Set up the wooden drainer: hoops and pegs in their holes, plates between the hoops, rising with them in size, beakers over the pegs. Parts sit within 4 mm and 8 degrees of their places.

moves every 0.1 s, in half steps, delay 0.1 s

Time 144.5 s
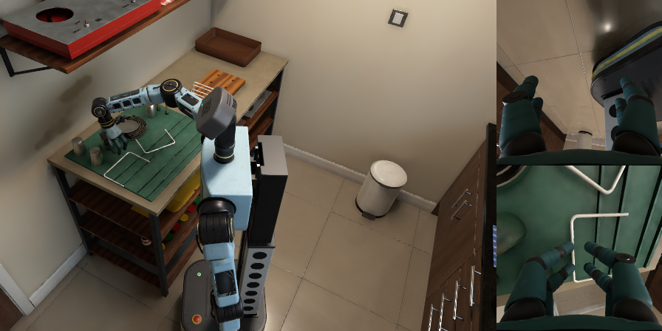C546 R382800555514599497587486453014t519485631i519515631m481515631r481486631e446729573 L533918384531595507426519564112t519566631i519434631m481434631r481566631e512790375

R520526524520498530500
R514550516514500520500
R508568506
R504566502502500504500
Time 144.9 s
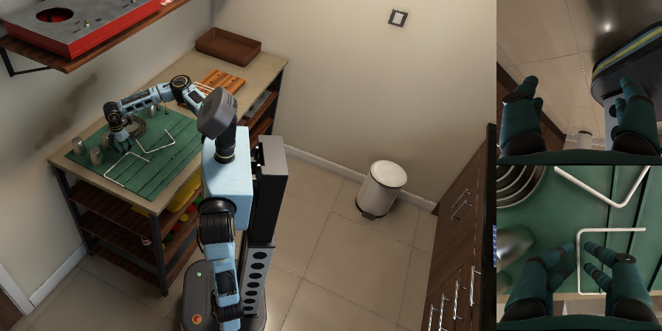C546 R384807557503600504588499453014t519485631i519515631m481515631r481486631e452730578 L533918384531595507426519564112t519566631i519434631m481434631r481566631e512790375

R502550500
R502528500
hold
hold
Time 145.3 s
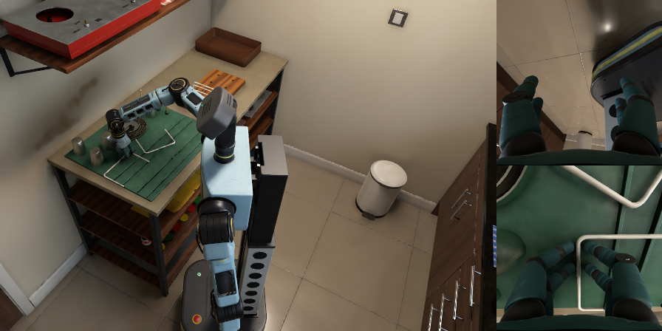C546 R384814557503600504588500453014t519485631i519515631m481515631r481486631e451733577 L533918384531595507426519564112t519566631i519434631m481434631r481566631e512790375

hold
R502498500t500505500i500496500m500495500r500505500
R502496500
Rt500505500i500496500m500495500r500505500
Rt500505500i500496500m500495500r500505500
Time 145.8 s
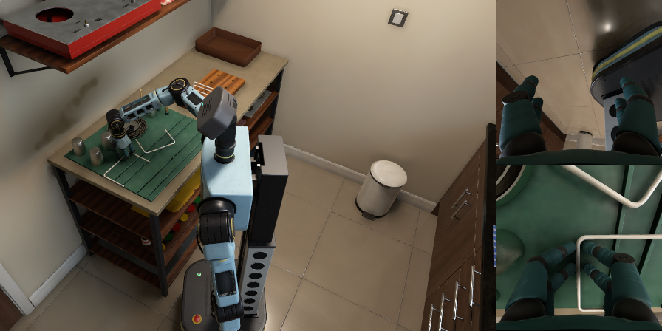C546 R384814557503600504588500453005t519490631i519511631m481511631r481490631e451733578 L533918384531595507426519564112t519566631i519434631m481434631r481566631e512790375

Rt500505500i500496500m500497500r500505500
Rt500502499i500498499m500496498r500503499
R502496498t500505497i500490496m500489495r500509496
R502492498t500509495i500484492m500483491r500515492
